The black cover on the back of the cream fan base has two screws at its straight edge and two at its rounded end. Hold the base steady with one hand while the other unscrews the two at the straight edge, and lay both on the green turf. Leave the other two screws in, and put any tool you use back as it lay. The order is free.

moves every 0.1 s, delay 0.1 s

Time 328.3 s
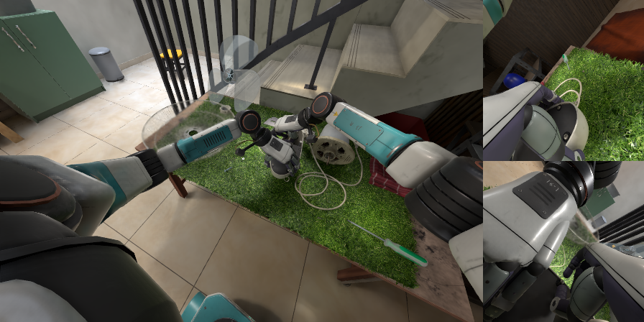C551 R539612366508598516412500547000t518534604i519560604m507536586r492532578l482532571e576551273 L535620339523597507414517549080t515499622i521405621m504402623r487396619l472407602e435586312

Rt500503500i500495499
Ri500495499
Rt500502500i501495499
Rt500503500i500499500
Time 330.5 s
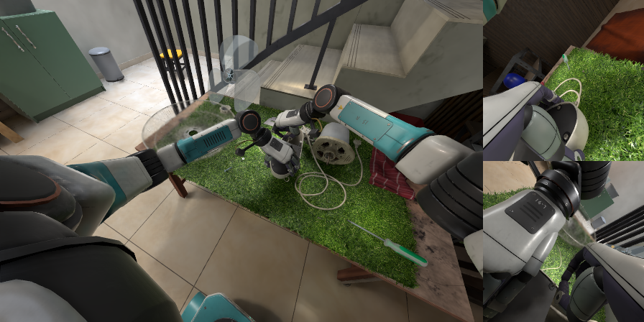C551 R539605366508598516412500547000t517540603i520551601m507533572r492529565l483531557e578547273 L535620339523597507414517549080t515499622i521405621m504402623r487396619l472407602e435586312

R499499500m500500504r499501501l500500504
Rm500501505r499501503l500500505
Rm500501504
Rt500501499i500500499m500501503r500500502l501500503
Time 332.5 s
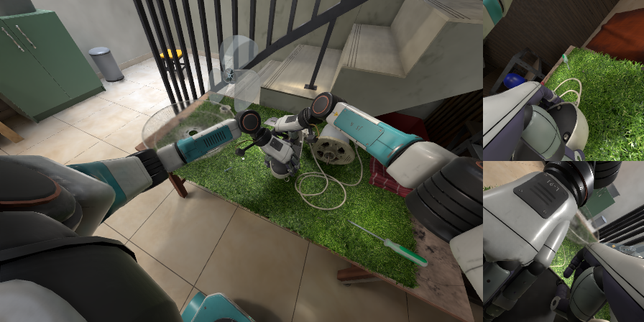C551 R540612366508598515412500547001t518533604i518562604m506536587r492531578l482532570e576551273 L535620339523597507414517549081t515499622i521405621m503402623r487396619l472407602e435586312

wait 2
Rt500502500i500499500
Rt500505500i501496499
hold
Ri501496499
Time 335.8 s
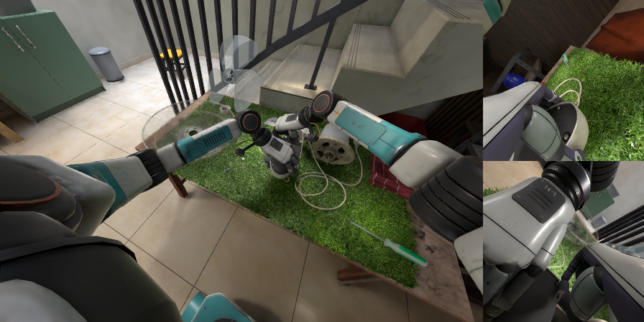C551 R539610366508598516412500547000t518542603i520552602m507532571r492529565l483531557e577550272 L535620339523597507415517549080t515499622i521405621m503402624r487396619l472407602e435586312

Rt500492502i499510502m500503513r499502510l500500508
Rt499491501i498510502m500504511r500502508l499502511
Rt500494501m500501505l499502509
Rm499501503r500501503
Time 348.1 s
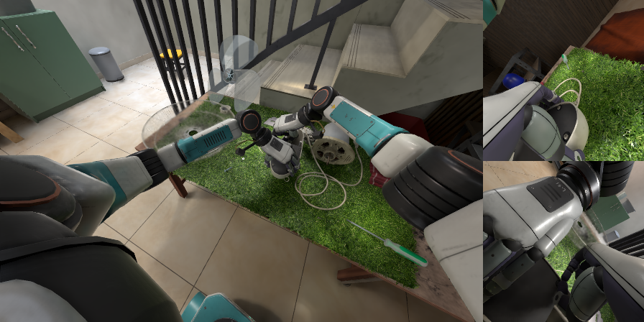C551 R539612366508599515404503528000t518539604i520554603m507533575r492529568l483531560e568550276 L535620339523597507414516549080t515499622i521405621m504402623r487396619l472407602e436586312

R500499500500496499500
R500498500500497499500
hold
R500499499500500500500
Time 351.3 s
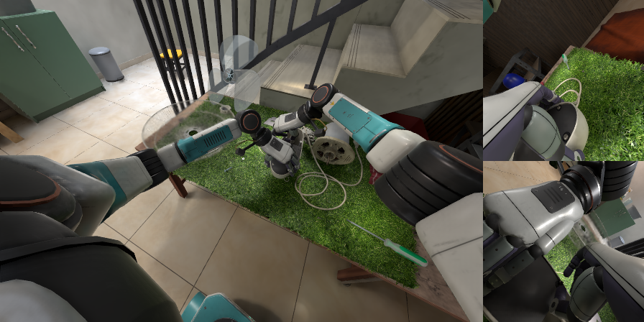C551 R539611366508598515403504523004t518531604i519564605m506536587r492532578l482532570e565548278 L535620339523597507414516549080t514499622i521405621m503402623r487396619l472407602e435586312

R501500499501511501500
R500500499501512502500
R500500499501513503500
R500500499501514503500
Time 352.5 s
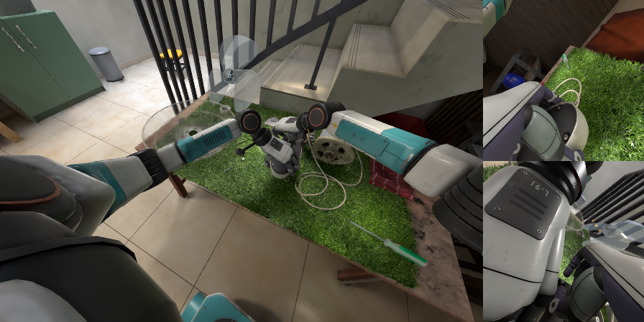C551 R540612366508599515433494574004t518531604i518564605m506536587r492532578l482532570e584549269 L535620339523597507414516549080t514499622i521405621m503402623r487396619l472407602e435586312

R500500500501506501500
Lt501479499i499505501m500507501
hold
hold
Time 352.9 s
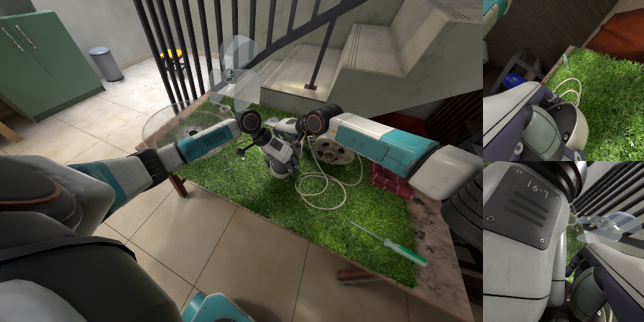C551 R540613366508598516438493578004t518531604i518564605m506536587r492532578l482532570e584548268 L535620339523597507414516549080t514499622i521405621m503402623r487396619l472407602e435586312

Rt500503500i500497499
Rt499505500i500495499
hold
Rt500503500i501496499
Ri500496499
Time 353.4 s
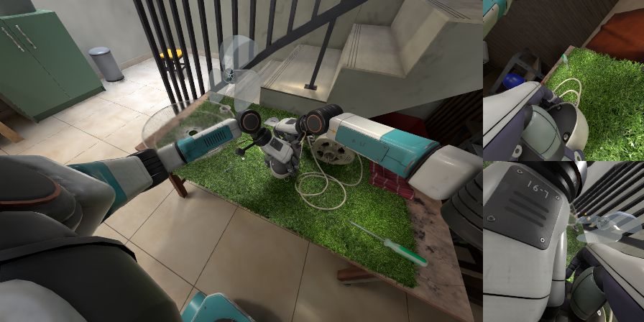C551 R540613366508598516438493578000t517536604i519559604m506536587r492532578l482532570e584548268 L535620339523597507415516549080t514499622i521405621m503402623r487396619l472407602e435586312

Rt500502500i500496499
Rt500503500i501496499
Rt500503500i500500501
Rt500504500
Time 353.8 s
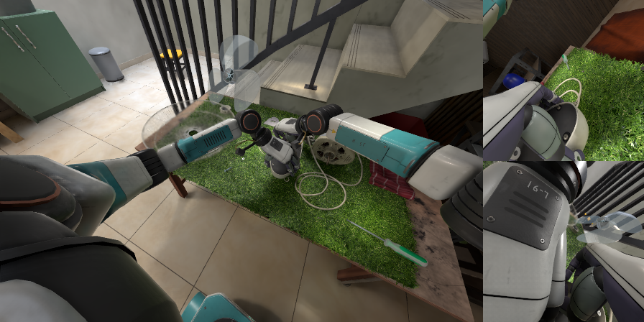C551 R540613366508598516438493578000t517538604i519556603m506536587r492532578l482532570e584548268 L535620339523597507415516549080t514499622i521405621m503402624r487396619l472407602e436586312

Rt500500499i500498499
Rt501503497i501494496m500499497r500499497l501499498
Rt501506495i502491494m500498496r500499496l502499496
Ri501493496m500498496r500499496
Rt500503499i500497499m500498496r500499496l502500496
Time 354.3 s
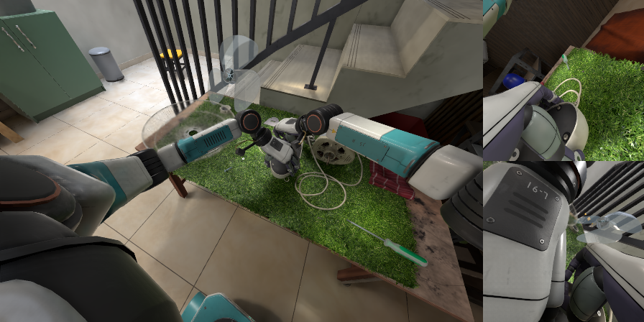C551 R540612366508598516438492578000t518540602i520553602m506535584r492531575l482531567e584548269 L535620339523597507415516549080t514499622i521405621m503402624r487396619l472407602e436586312

Rt500501501i500498500m500498496r500499496l501499496
Rm500499496r500499496l501500497
Rt501501500r500500496l500500499
R500501500500498500500
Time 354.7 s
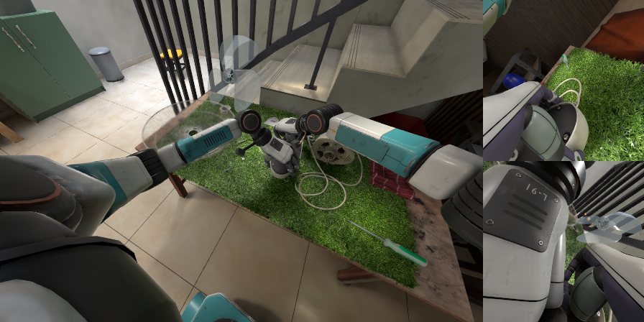C551 R540612366508598516438492578000t517540603i520553602m506533580r492530571l483531563e584548269 L535620339523597507415516549080t514499622i521405621m503402624r487396619l472407602e436586312

R500501500499496499500
R500501500499495499500
R500501500499493499500
R500501500500491498500
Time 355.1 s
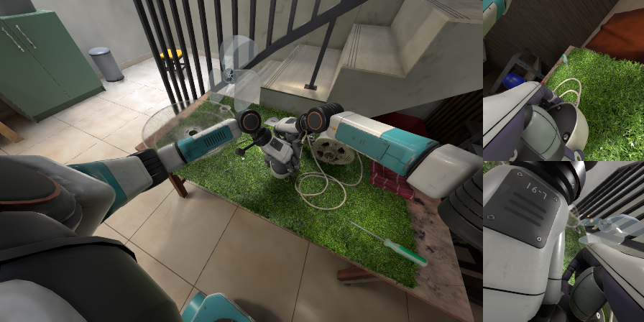C551 R540612366508599515434494575000t517540603i520553602m507533578r492530570l483531562e584548269 L536620339523597507415516549080t514499622i521405622m503402624r487396619l472407602e436586312

R500501500500491498500
R500501500499490499500
R500501500499489499500t500503500i501496498m500501500r499500500l501500502
R500501500499489498500
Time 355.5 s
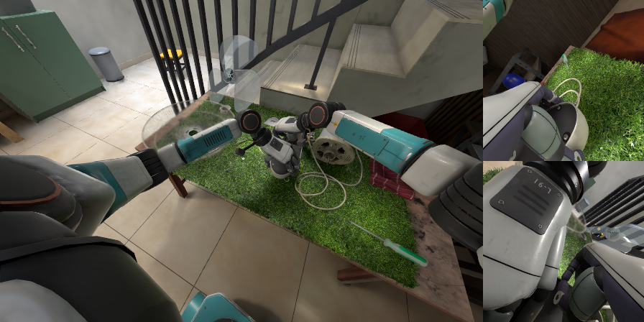C551 R540612366508598516424496565000t518540603i520553602m507533578r492530570l483531562e581550270 L535620339523597507415516549080t514499622i521405622m503402624r487396619l472407602e436586312

R500501500499488498500
R499502500499488498500
R499502500499488498500
R500502499499488498500
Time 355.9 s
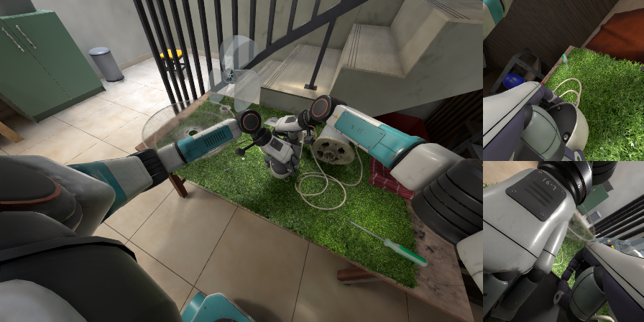C551 R539612367508598516414499551000t518540603i520553603m507534578r492530571l483531563e577551272 L535620339523597507415516549080t514499622i521405622m503402624r487396619l472407602e436586312

R500502499499488498500
R500502499499489498500
R499502500499490498500
R499502500499490498500
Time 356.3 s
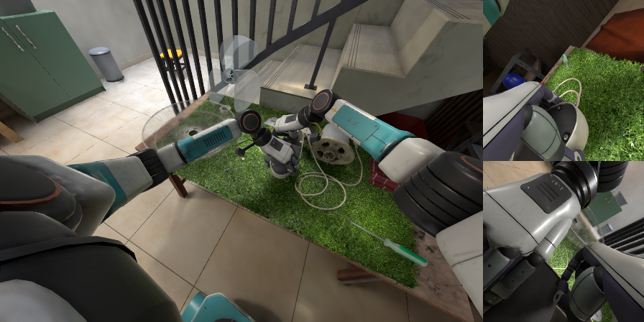C551 R539612366508598516407502536000t518540603i520554603m507534578r491530571l483531563e572550275 L535620339523597507415517549080t514499622i521405622m503402624r487396619l472407602e436586312

R500502500499491498500
R500502500499492498500
R500502499500493499500
R500502499500495499500
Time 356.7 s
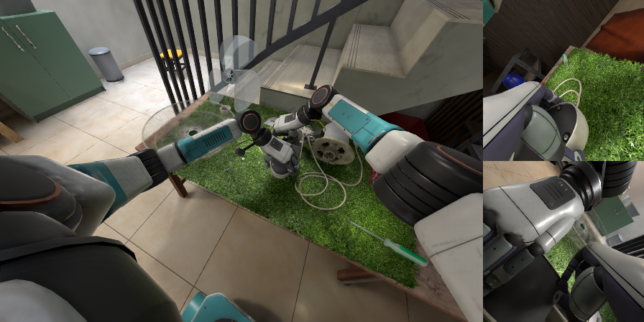C551 R539612367508598515403504523000t519540603i520554603m507534578r491530571l483531563e564549279 L535620339523597507415517549080t514499622i521405622m503402624r487396619l472407602e436586312

hold
hold
R500500500
R500498499t500504498i500496498r500500499
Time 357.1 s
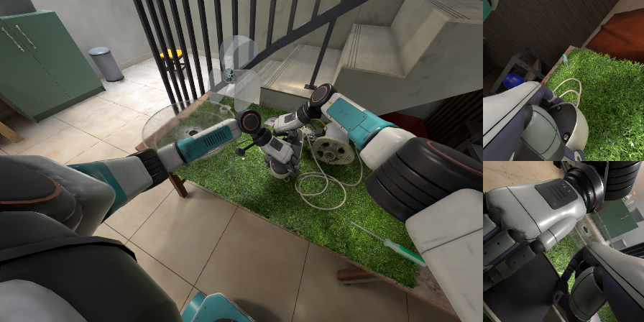C551 R539612366508598516402505519000t518540604i520554603m507534578r491530571l483531563e562548279 L536620339523597507415517549080t514499622i521405622m503403624r487396619l472407602e436586312

hold
hold
hold
R500498500
R500497500
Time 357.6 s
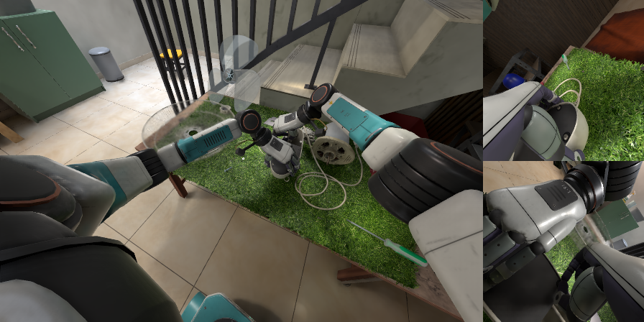C551 R539612366508598516402505519000t518540604i520553603m507534578r492530571l483531563e563548279 L535620339523597507415516549080t514499622i521405622m503402624r487396619l472407602e435586312

hold
hold
hold
R500499500t500502499i500498499
R500502500t500500501i500501500r500500499l500500499
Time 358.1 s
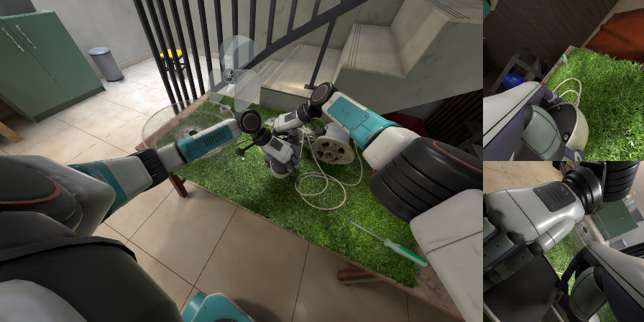C551 R539611366508598516402505519000t518540604i520553603m507534578r492530571l483531563e563548279 L535620339523597507415516549080t514499622i521405622m503402624r487396619l472407602e436586312

Rt500499500r500500499l500500499 Li500505501m499506500
R500501499t500498500r500500501l500500501
Rt500497500i499504501m500500502r500500502l500500502
R500500500500501500500t500496500i499505501
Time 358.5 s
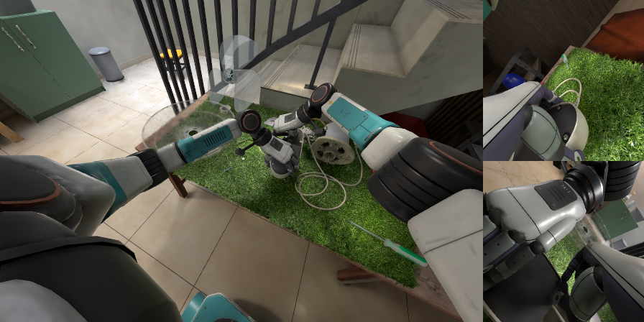C551 R539612366508598516402505519000t518539604i520554603m507534578r492530571l482531563e563548279 L535620339523597507415516549080t514499622i521405622m503402623r487396619l472407602e436586312

R500500500500505501500t500494501i499508502m500501503r500501502l500501502
R500500500501510502500t500494500i499506501m500501503r500501503l501501504
R501500499501514502500t500497500m500501503
R501500499501516502500t500500499m500501503r499501503l500501504
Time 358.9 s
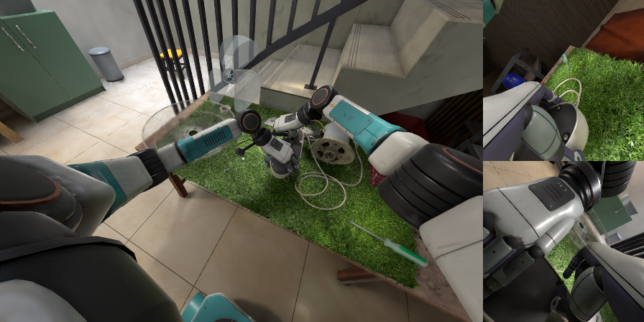C551 R539612366509598515405503532002t518532604i518562605m507535583r492531575l483531567e570550276 L535620339523597507415516549080t514499622i521405622m503402623r487396619l472407602e435586312

R500499499502517503500m500501503
R500500499502518503500r500500502
R501500499502519503500m500501502l500501502
R500500500502519504500
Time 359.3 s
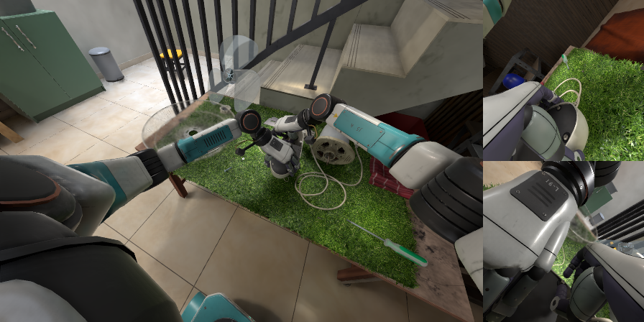C551 R539612366509598515417499556001t518533604i518563605m507536586r491532578l482532569e579550271 L535620339523597507415516549080t514499622i521405622m503402623r487396619l472407602e436586312

R501500500502518503500
R501500499501516503500
R500499499501514503500e508490498
R500499499501512502500
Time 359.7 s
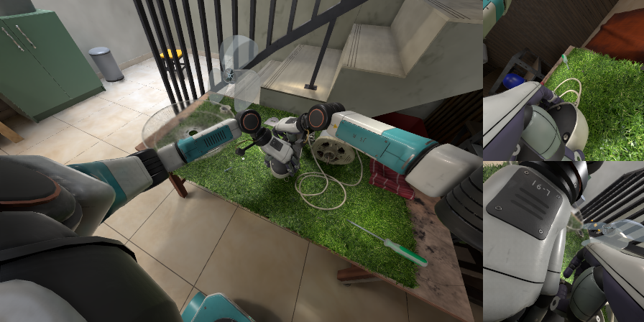C551 R540612366508598515434494575001t518533604i518563605m507536586r492531578l482533570e584547269 L535620339523597507415516549080t514499622i521405622m503402623r487396619l472407602e435586312

R499499500501508501500
hold
hold
hold
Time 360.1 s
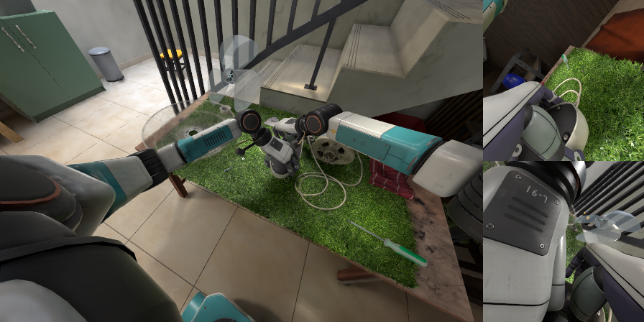C551 R540612366508598516439492579001t518533604i518563605m507536586r492531578l482533570e585546269 L535620339523597507415516549080t514499622i521405622m503402623r487396619l472407602e436586312

Rt500503500i501496499
Rt500505501i501495499
Rt500504500i501495499
Rt500503500i501495499
Ri501495499
Ri500498499
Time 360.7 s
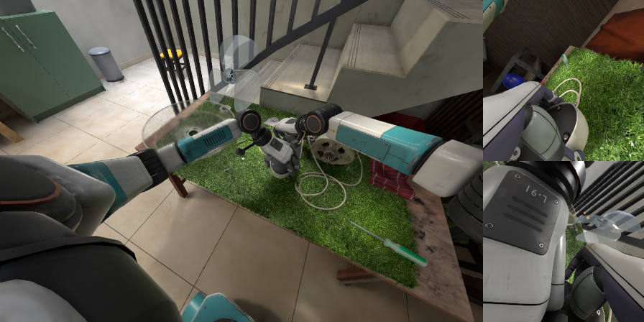C551 R540612366508598516439492579000t518538604i520556604m507536586r492531578l482533570e585546269 L535620339523597507415516549080t514499622i521405622m503402623r487396619l472407602e436586312

Rt500500499i500499499r500500499l501500500
Rt500501498i500498498m500498497r500499496l501499497
Rt500502498i500496498m500498496l501499496
Rt500503499m500498496r500499496
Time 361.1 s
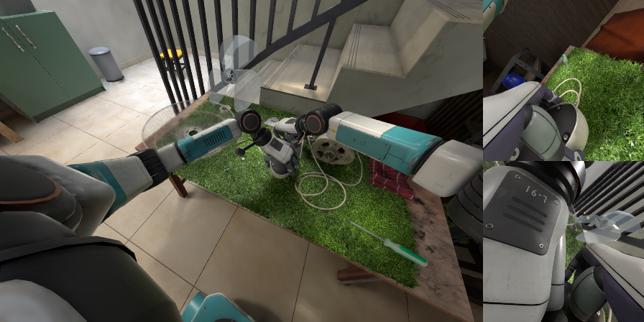C551 R540612366508598516439492579000t518538603i520554602m507535585r492531576l482532568e585546269 L535620339523597507415516549080t514499622i521405622m503402623r487396619l472407602e436586312

Rt500503499m500499496r500499496l501500497
Ri501496498m500499496r500499496
Rr500499496
Rl501500499
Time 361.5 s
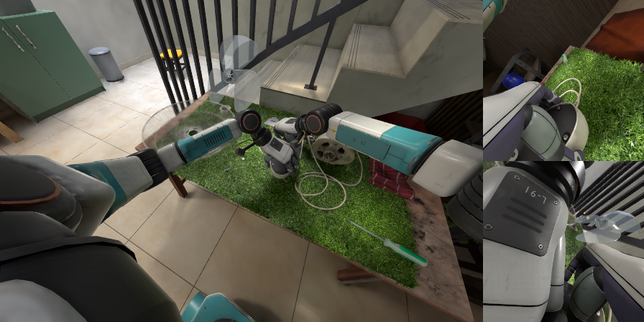C551 R540612366508598516439492579000t518539603i520554602m507534580r492530572l483532564e585546269 L535620339523597507415516549080t514499622i521405622m503402623r487396619l472407602e436586312

Rm500500499
R500502499
R501503500500499500500
R501503500499496499500
R501503500499493499500
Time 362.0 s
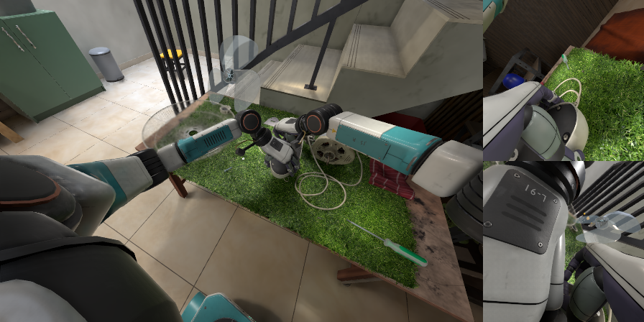C551 R540612366508598516438492578000t518539603i520553602m507534579r492529571l483531563e584546269 L535620339523597507415516549080t514499622i521405622m503402623r487396619l472407602e436586312

R500503500499490498500
R500502500499489498500
R500502500499488498500
R500502499499487498500
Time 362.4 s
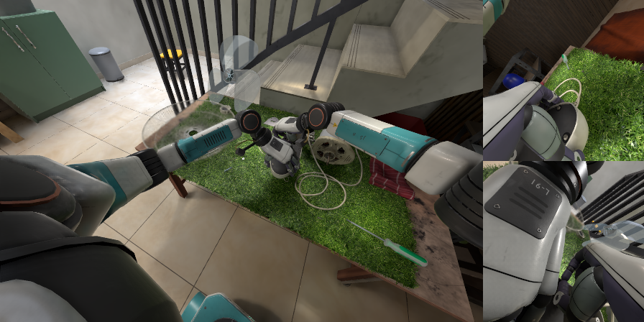C551 R540612366508598516426496567000t518539602i520553602m507534578r492529571l483531563e582548270 L535620339523597507415516549080t514499622i521405622m503403623r487396619l472407602e436586312

R500502500499486498500
R500502500499486498500
R500502499499486498500
R500502500498485497500
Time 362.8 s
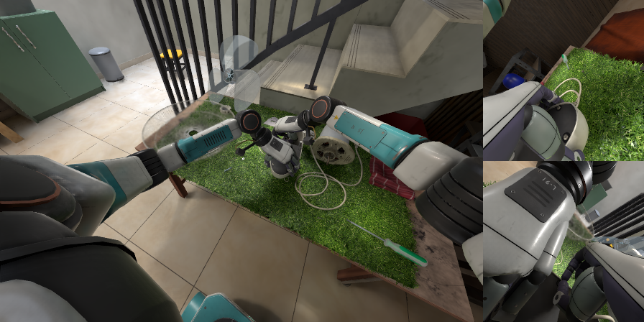C551 R539612366508598516414499550000t518539603i520554602m507534578r492529571l483531563e577550272 L535620339523597507415516549080t514499622i521405622m503403623r487396619l472407602e436586312

R500502500498486497500
R500502500499487498500
R500502499499487498500
R500503500499488498500
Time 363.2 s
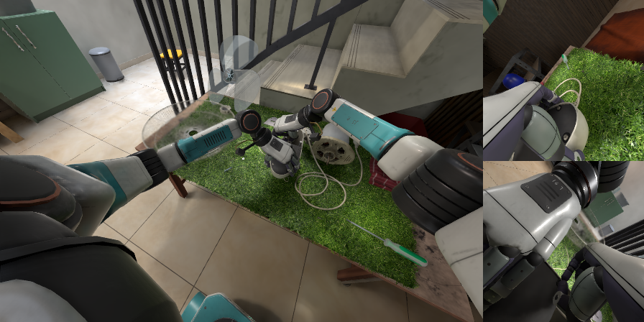C551 R539612367508598515405503532000t519539603i520553602m507534578r492529571l483531563e569549276 L535620339523597507415516549080t514499622i521405622m503403623r487396619l472407602e436586312

R500503500499489498500
R501502500499491498500
R501502500500495499500
R500502500500498499500
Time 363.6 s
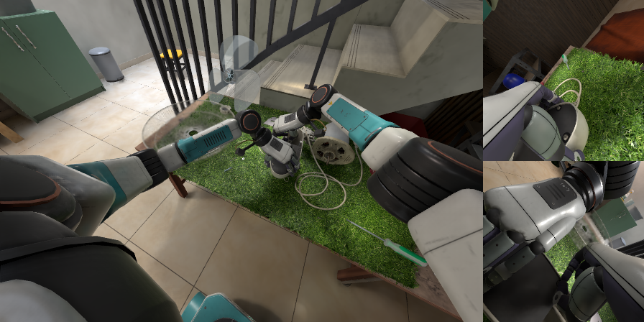C551 R539612367508599515402505520000t519539603i520553602m507534578r492529571l483531563e563548279 L536620339523597507415517549080t514499622i521405622m503403623r487396619l472407602e436586312

hold
hold
R501501499
R500499499
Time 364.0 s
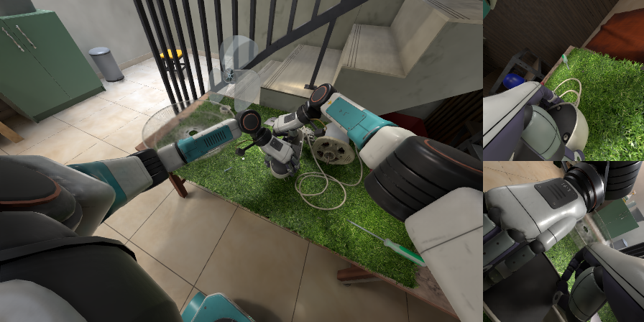C551 R539612366508598515402505519000t519539603i520553602m507534578r492529571l483531563e562548279 L535620339523597507415517549080t514499622i521405622m503403623r487396619l472407602e436586312

R500497499
R500496499
hold
hold
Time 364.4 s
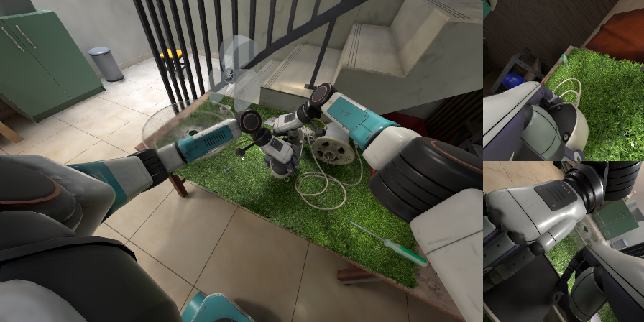C551 R539611366509598515402506519000t518539604i520553603m507534578r492529571l483531563e563547279 L535620339523597507415516549080t514499622i521405622m503403623r487396619l472407602e436586312

Lt502478500m501506501
Rt500505498i500496498
Ri500496497m500500499r500500498l501500500
Rt501506498i501495497m500499498r500500497l501500499
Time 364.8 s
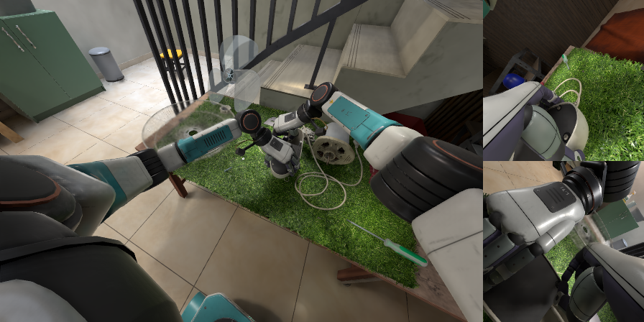C551 R539611366509598515402506519000t518540603i520553603m507534578r492529571l483531563e563547279 L535620339523597507415516549080t515499622i521405622m504402624r487396619l472407602e436586312

R500498500m500499497l501500498
R500497499500501501500
R499496499500502501500t500506497i501494496m500500497r499500497l501500499
R499495499500503501500
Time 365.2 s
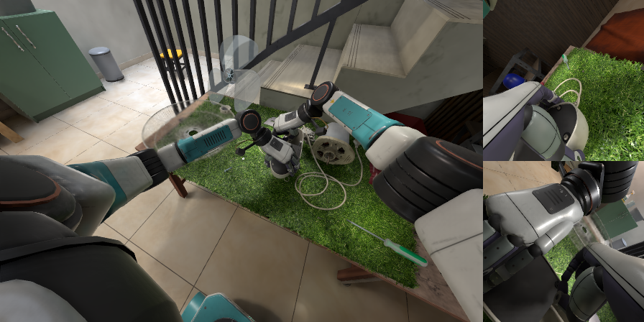C551 R539610366508599515402505520000t518540604i520553603m507533576r492529569l483531561e564547279 L536620339523597507415516549080t515499622i521405622m504402624r487396619l472407602e436586312

R499494499501505500500t501507496i502493495m500500497r500500496l501500498
R500493499501506500500
R500493499500505501500t501508495i502492494m500499497r500500496l500500498
R499493499500505501500
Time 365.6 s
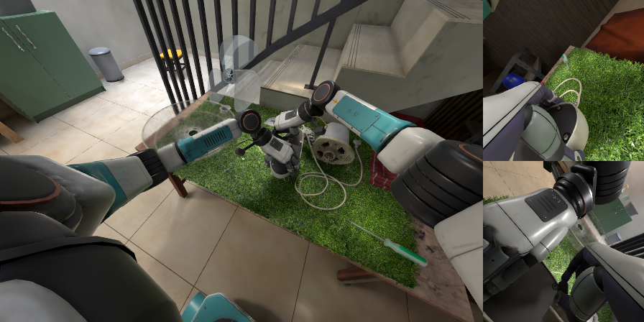C551 R539607366508598515404504528000t518540604i520553603m507533572r492529566l483531558e571547276 L535620339523597507415516549080t515499622i521405622m504403624r487396619l472407602e436586312

R500495499
R500498499501501501500
hold
R500500499500500500500
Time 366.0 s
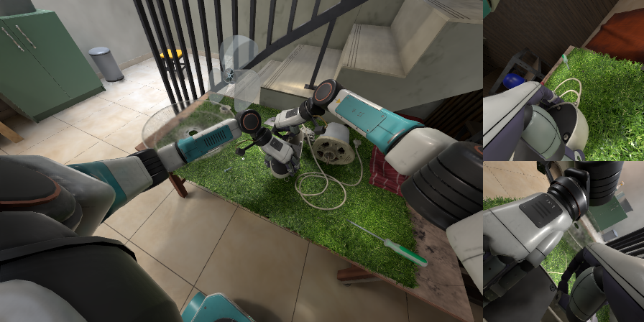C551 R539606365508598516405503531000t518540604i520553603m507532571r492529565l482531558e573547275 L535620339523597507415516549080t515499622i521405622m504403624r487396619l472407602e436586312

hold
R501499499
R507498495
R515496490
